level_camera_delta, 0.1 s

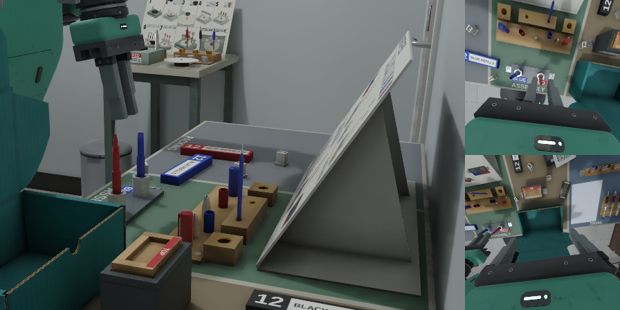R -171 16 528, 0 100 0, -24 0 -97, 110. L -141 173 786, 20 98 -6, -28 0 -96, 21. Camera 1156, 1 28 96, 100 -4 0

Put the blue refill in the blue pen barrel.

R501500500500500500500 L544493489500500500500
